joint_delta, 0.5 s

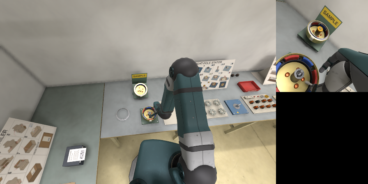R joints -19 55 133 -47 3, 443 152 906, 3 4 -100, 95 30 4, 22, tips 15 20 125, 15 71 126, 7 44 74. Torso joints 817. Base. Head 14 55. Camera 10 191 1758, 56 14 -82, 24 -97 0

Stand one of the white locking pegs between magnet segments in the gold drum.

R495500485535495487t500508499i500490499m500499500 B500500500
